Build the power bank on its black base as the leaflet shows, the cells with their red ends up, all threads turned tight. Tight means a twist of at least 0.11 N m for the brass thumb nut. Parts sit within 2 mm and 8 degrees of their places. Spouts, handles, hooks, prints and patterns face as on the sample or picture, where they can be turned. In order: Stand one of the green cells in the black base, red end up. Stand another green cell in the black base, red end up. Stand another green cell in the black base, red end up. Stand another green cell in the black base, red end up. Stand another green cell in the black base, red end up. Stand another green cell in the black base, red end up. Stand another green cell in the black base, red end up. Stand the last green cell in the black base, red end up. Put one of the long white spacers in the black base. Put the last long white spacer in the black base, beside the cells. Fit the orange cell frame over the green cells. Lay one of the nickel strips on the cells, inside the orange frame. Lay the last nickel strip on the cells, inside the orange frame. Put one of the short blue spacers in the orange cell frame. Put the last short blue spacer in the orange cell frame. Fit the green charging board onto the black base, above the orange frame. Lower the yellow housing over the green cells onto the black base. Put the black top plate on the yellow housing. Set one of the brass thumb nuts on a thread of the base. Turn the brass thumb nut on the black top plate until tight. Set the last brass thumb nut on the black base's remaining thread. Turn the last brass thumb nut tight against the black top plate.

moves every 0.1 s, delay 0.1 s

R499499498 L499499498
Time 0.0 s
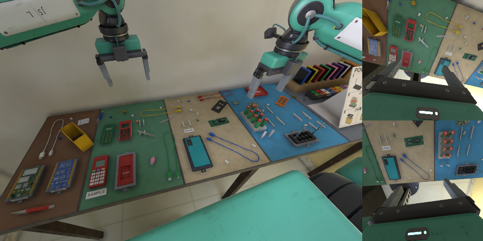C547 R573565347500600500594500534110e649535299 L460559354500600500594500534110e393516291

B499495501
B497484503
B494469506
B492456508
R506501500 B490448509
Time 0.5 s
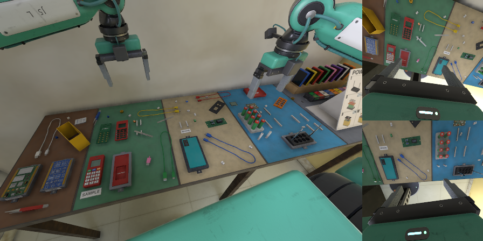C547 R574565347500600500594500534110e649536298 L460559353500600500594500534110e392516291

L504499500 B490447509
B491450509
B492459507
B494472505
B498488502
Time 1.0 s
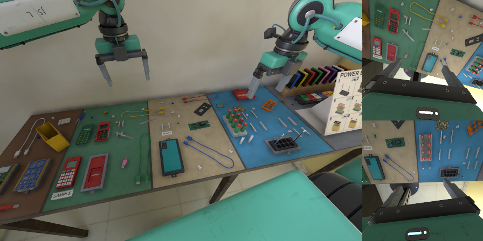C547 R573566347499600500594501534110e646535298 L459559353499600499594501534110e390516290

hold
hold
hold
hold
hold
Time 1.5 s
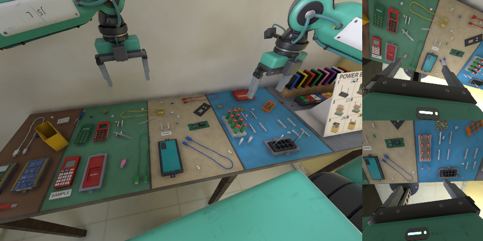C547 R573565347500600500594500534110e650535299 L460559354500600500594500534110e393516291

hold
hold
hold
hold
R500488499
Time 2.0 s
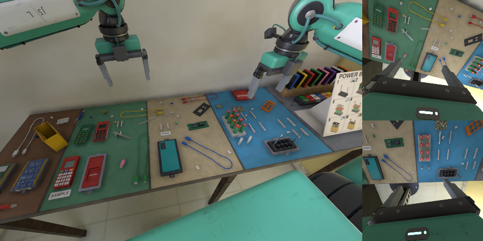C547 R573565347500600500594500534110e649535299 L460559354500600500594500534110e393516291

R500479499500502500500e496495506
R499487500500508500500e497499506
R498503502500514500460e498504505
R498513503500518500460
R498517503500519500460
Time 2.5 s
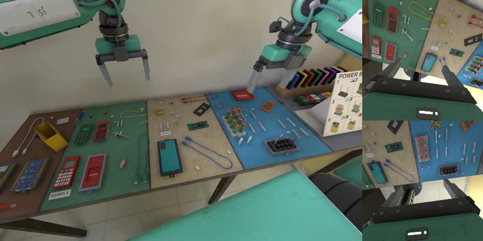C547 R573562348500600500598501520101e648535300 L460559354500600500594500534110e393516291

R498518503501519500460
R498518502500519500460
R498518503500519500460
R498518503500519500460
R498518503500519500500
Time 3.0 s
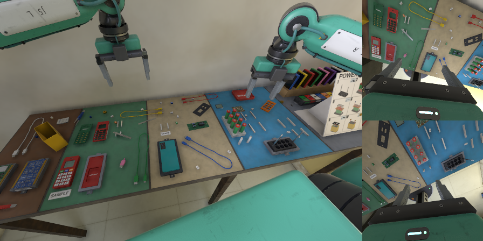C547 R572572350500600500599500484070e648538301 L460559353500600500594500534110e393516291

R498518503500519500463
R497518503501519500500
R497518503501519500500
R498518503500519500500
R498518503500519500500
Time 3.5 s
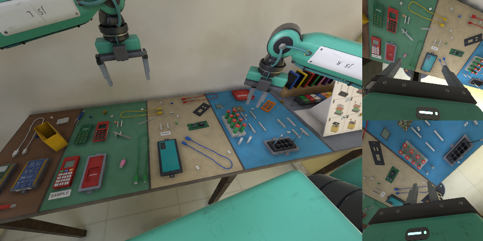C547 R571583353500600500587500450026e648541301 L460559353500600500594501534110e393516291

R498518503500519500500
R498518503500519500500e498506505
R498518503500519500500
R498518503500519500500
R498518503501519500500
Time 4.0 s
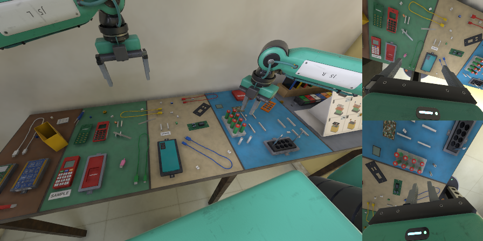C547 R571594355500600499563500423026e648543303 L460559353500600500594501534110e393516290

R498518503501519500500
R498518503500519500500
R498519503500519500500
R498522503500518500500
R498525502500516500500
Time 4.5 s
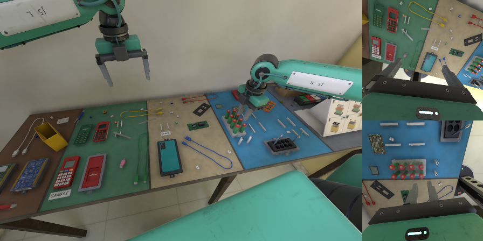C547 R570605357500600499532500405026e647544305 L460559353500600500594501534110e393516290

R499523501501510500500e496505506
R499518500501504500500e497508505
R499509499
hold
hold
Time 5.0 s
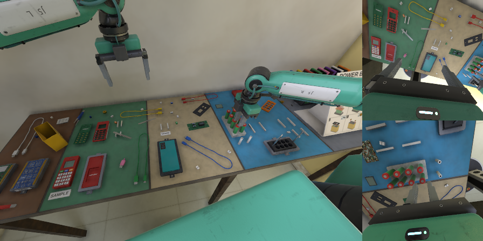C547 R569614358500600500520500402026e646547306 L460559353500600500594501534110e393516290

hold
R500499499
R500499498
R500498498
hold
hold
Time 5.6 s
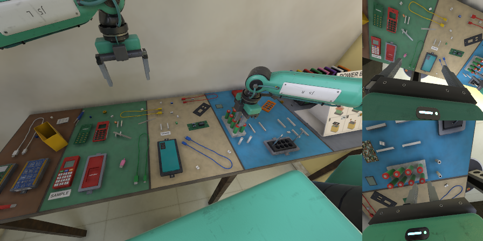C547 R570614358500600500520500402026e646547306 L460559353500600500594501534110e393516290

hold
R500505499
R501512500
R502515500
R501514499
R500510499
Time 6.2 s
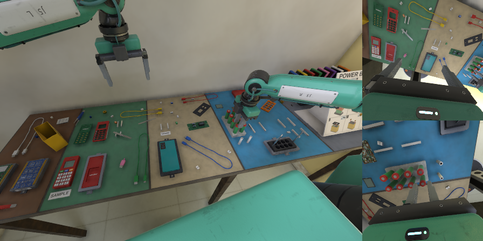C547 R570618358500600500520500402026e646548306 L460559353500600500594501534110e393516290

R499506499
hold
hold
R499499498500500500474
hold
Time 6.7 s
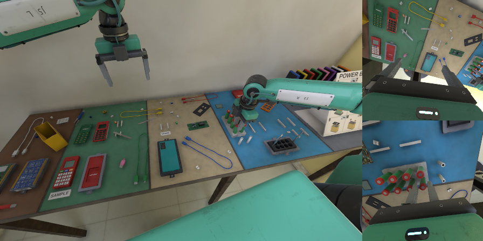C547 R570622358500600500520500402026e646548307 L460559353500600500594501534110e393516290

R500499499
hold
hold
hold
R499489499
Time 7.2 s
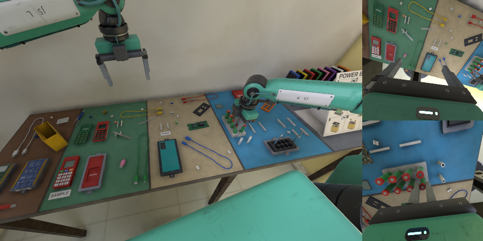C547 R570622358500600500520500402017e646548307 L460559353500600500594500534110e393516290

R499478499
R500467498
R503460497
R514459494
R527464490
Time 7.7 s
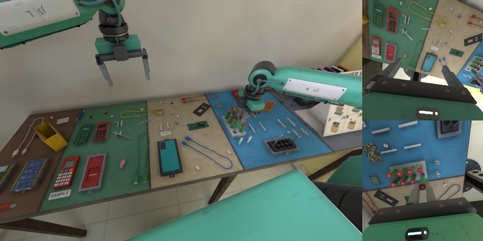C547 R571607358500600500520500402017e647547305 L460559353500600500594500534110e393516290

R539474486
R545483484
R548487484
R548488483
R548488483e508528464
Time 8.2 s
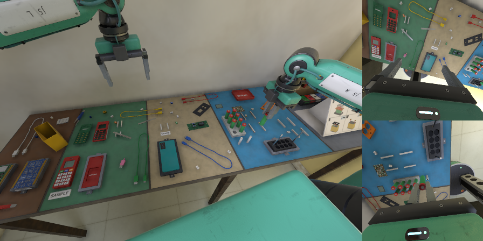C547 R594596351499600500520500402017e656557286 L460559353500600500594500534110e392516291

R548488484e506524466
R548488484e505513466
R548489484500500499500e505501465
R544494485e504495468
R537501487e503492472
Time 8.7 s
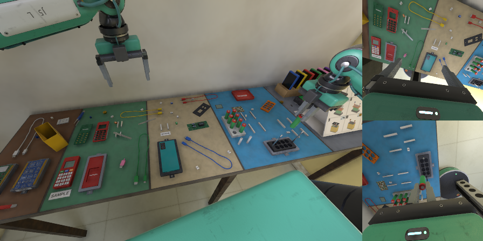C547 R620591343499600500520500402017e659568266 L459559354500600500594501534110e392516291

R521508492e502489481
R507512496e501488490
R500508499e501491496
Re500497500
hold
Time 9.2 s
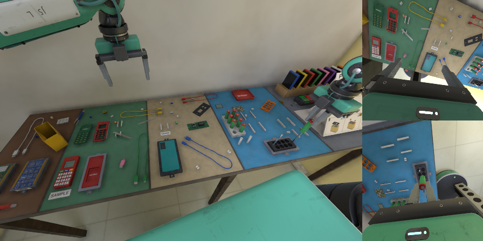C547 R628595340500600500520500402017e660563256 L459559354500600500594500534110e392516291

hold
R501508497501500500500e500495496
R502517496e501490490
R502525496501500500500
R500530498
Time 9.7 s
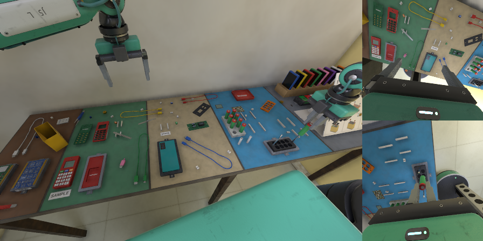C547 R629600340500600501520501402017e661561253 L459559354500600500594501534110e392516291

R499533499
R499532499e500500499
R499525499e500502500
R499518499
R499511499
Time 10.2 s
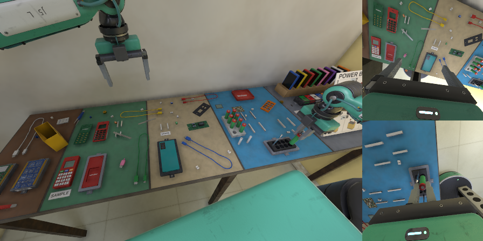C547 R629616340500600501520501402017e660560251 L459559354500600500594501534110e392516291

R500507499
R500505499
R499504499
R499502499
hold
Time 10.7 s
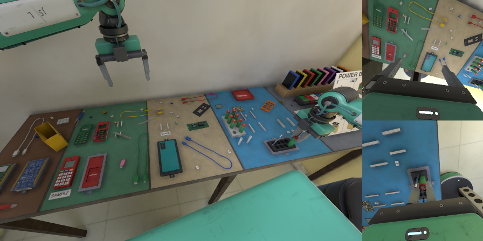C547 R629621340500600501520501402017e661560251 L459559354500600500594501534110e392516291

hold
R500499499500500500510
R500499499500500500508
hold
hold
R499497498
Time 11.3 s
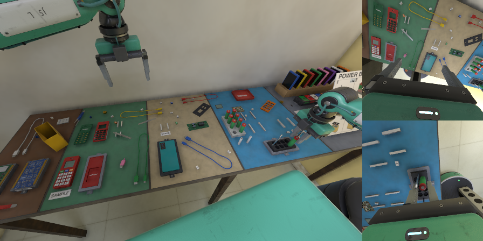C547 R629621340500600501520501402025e661560251 L459559354500600500594501534110e392516291

R499489498
R499479499
R497469500e500503504
R491464503e500504511
R475474510
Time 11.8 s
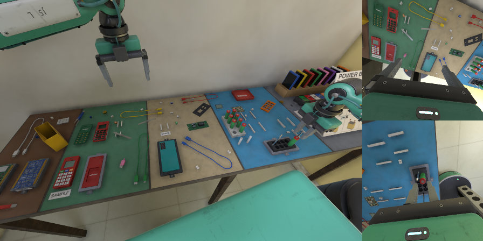C547 R628611340500600501520501402025e661560251 L459559354500600500594501534110e392516291

R460489517
R453498520
R452500521
R452501520
R453501519
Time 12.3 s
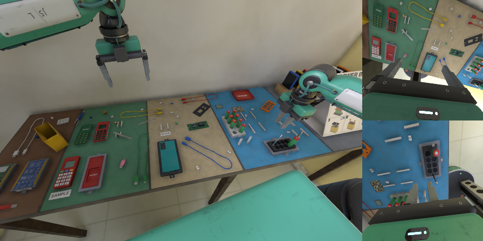C547 R606607350500600501520501402025e660557270 L459560354500600500594501534110e392516291

R453501520
R452501520
R452501520500500500500
R453501520
R458506518
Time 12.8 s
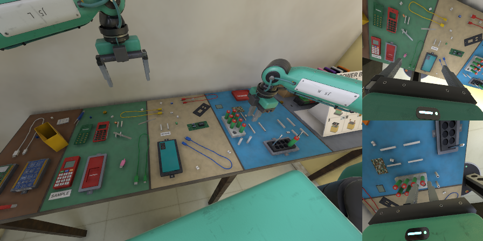C547 R581608361500600500520500402025e652553297 L460559354500600500594501534110e392516291

R466511514
R480514508
R492514502
R499509499
hold
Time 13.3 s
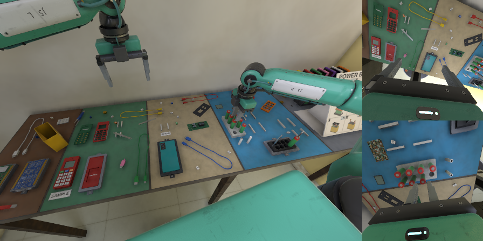C547 R568615367500600500520500402025e644553311 L460559353500600500594501534110e393516290

hold
hold
hold
R500504498
R500510498
R500513499
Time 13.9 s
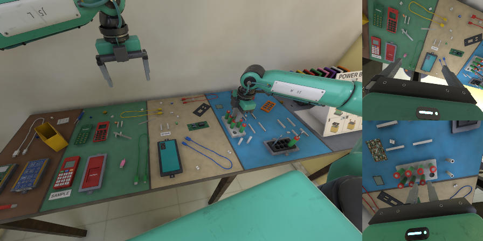C547 R569617366500600501520501402025e644554311 L460559353500600500594500534110e393516291

R500512500500500500500
R500508499
R499505498
hold
R499500499
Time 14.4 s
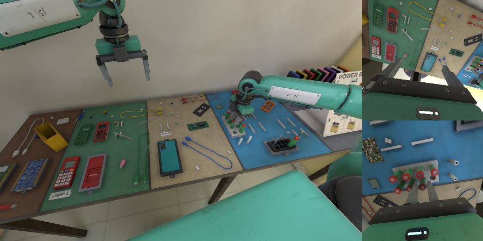C547 R569622366500600500520500402025e643555311 L460559353500600500594501534110e393516290

R499499499500500500475
hold
hold
hold
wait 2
R500489499e499495501 Le502501501
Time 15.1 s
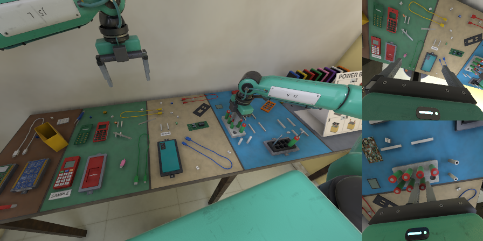C547 R569623366500600500520500402017e643555311 L460559353500600500594501534110e393516290

R500477499
R500464498
R504457496
R517460490
R531469483
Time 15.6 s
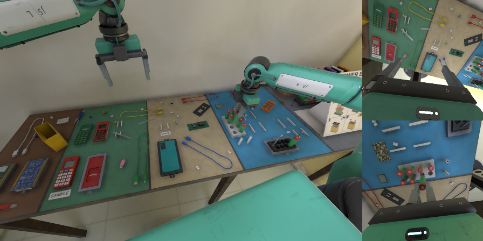C547 R570607366500600500520500402017e644552310 L460559353500600500594500534110e393516290

R542480477
R546487475
R547492474500500499500
R547492474
R547491474e512512453
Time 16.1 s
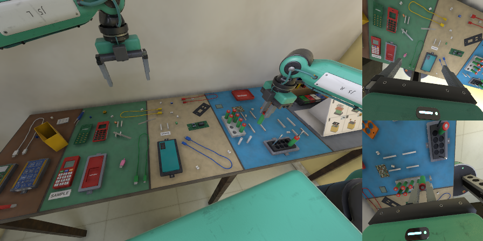C547 R594598354500600501520501402017e655554288 L460559353500600500594500534110e392516291

R547491474e509514455
R547494474
R545499475
R536513480
R525527486
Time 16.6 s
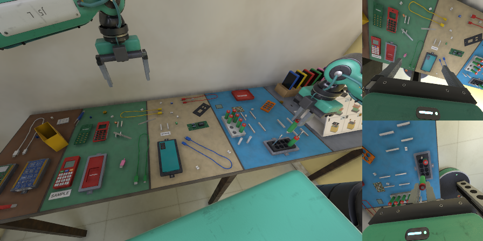C547 R619597341500600501520501402017e660561262 L459559354500600500594500534110e392516291

R513537493e500504483
R503539497
R499531499
R499520499
R499509499
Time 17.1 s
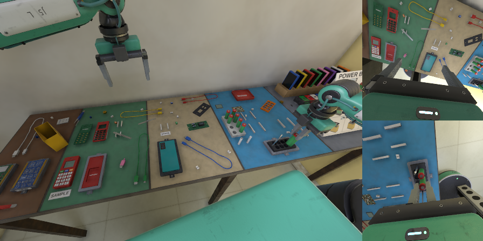C547 R624615338501600500520500402017e660562253 L459559354500600500594501534110e392516291

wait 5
R499498498
hold
hold
hold
R500502499
R500505499501500501500
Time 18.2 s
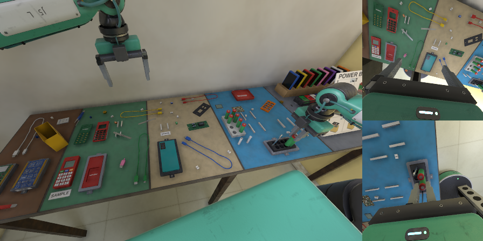C547 R624616338501600500520500402017e660561253 L459559354500600500594501534110e392516291

R499506499
R499505499
R499504499
R500503499
R500502499
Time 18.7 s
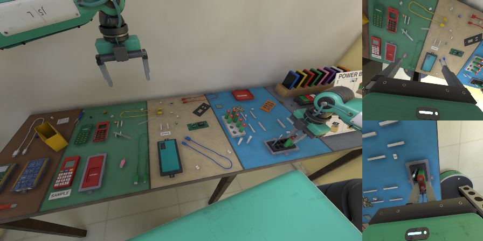C547 R624620339500600501520501402017e660561252 L459559354500600500594501534110e392516291

hold
hold
hold
R499498498500500500510
R499498498500500500508
R499499499
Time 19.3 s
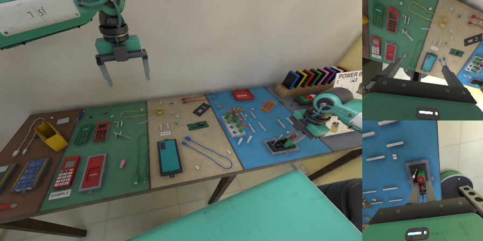C547 R624620338500600501520501402022e661561252 L459559354500600500594501534110e392516291

hold
R500494499e500504501
R500484498
R498473499
R494464502
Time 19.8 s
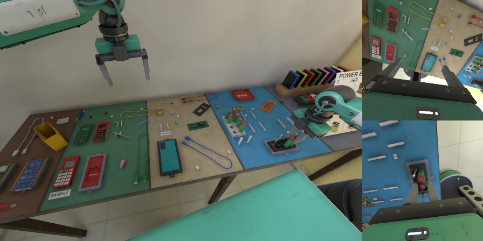C547 R624617338500600501520501402025e660561252 L459559354500600500594501534110e392516291

R484468509
R469482519e499495539
R458495526e497493550
R455500528e493490555
R455501528e491489554
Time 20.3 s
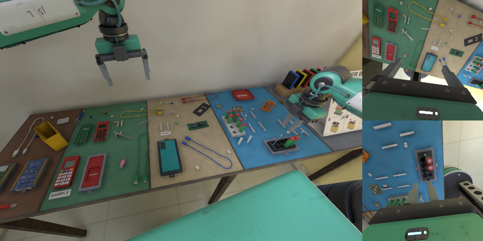C547 R612606346500600501520501402025e660559266 L459559354500600500594501534110e392516291

R456501527
R456500527
R455500527
R455501527500500500500
R455501528
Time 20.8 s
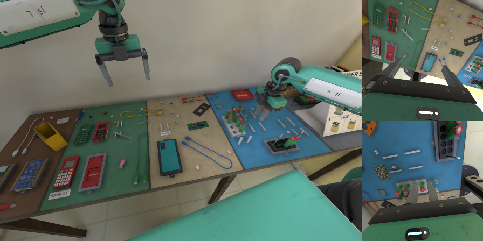C547 R588607361500600501520501402025e653553294 L459559354500600500594501534110e393516290

R458504526e472490546
R463509522
R474512515
R487515506
R497511501
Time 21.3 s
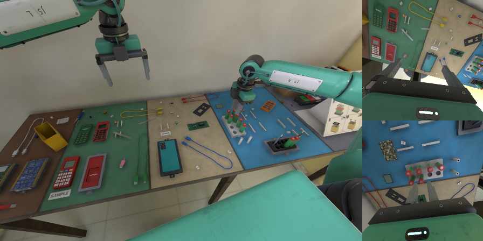C547 R568611374500600500520500402025e640550315 L460559353500600500594501534110e393516290

R500505499
hold
hold
hold
R500504499
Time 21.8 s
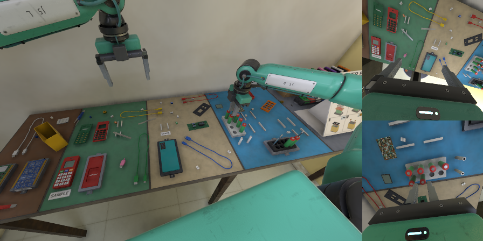C547 R567615375500600501520501402025e639551316 L460559353500600500594501534110e393516290

R500510498
R500513498
R499512499
R499508499
R500505499
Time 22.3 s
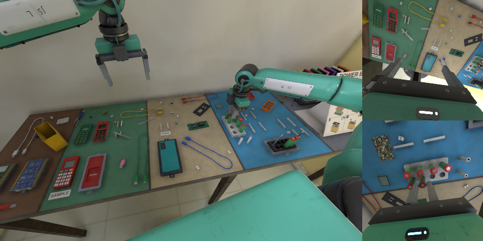C547 R567620375500600501520501402025e639552317 L460559353500600500594501534110e393516290

R500502499
hold
hold
R499499499500500500475
hold
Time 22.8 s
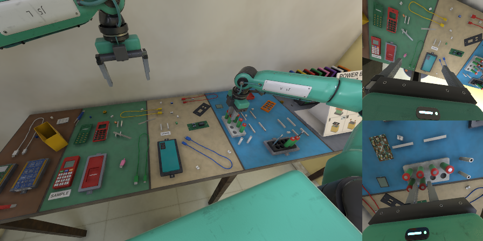C547 R567622375500600501520501402025e639552317 L460559353500600500594501534110e393516290

hold
hold
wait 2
R499489498
R499479498
R500467499
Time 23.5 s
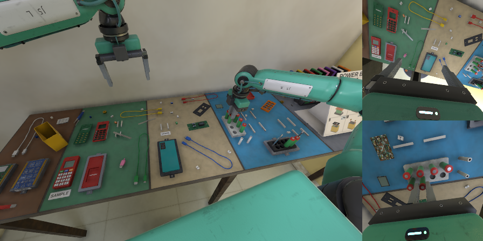C547 R567619375500600500520500402017e639552317 L460559353500600500594501534110e393516290

R501460498
R508457492
R518460485
R529472477
R537485472
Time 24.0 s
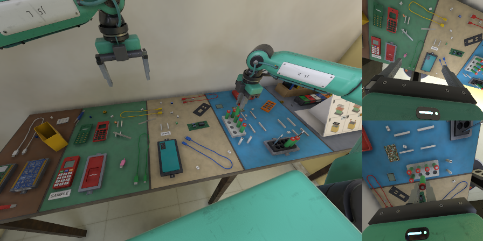C547 R572599371499600501520501402017e643549312 L460559353500600500594500534110e393516290

R540493469
R540494468
R540494468500500499500
R541494469
R541494469e512515454
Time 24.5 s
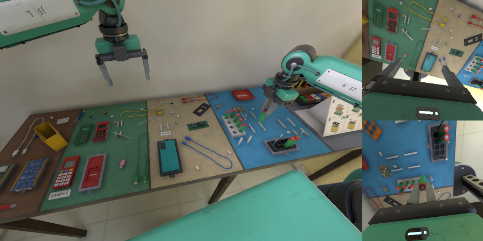C547 R594596355500600501520501402017e655554288 L460559353500600500594500534110e393516290

R540495469e511518453
R539499469e507517454
R537505471
R528518478
R517531486
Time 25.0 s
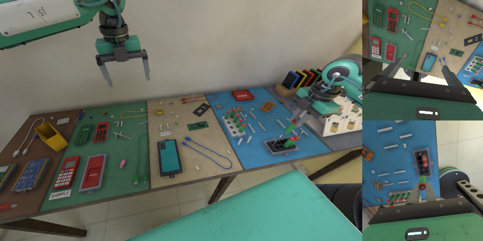C547 R615597340500600501520501402017e660563263 L459559354500600500594501534110e392516291

R507537494e500503486
R501537498e500503494
R499528499
R499518499
R499508498
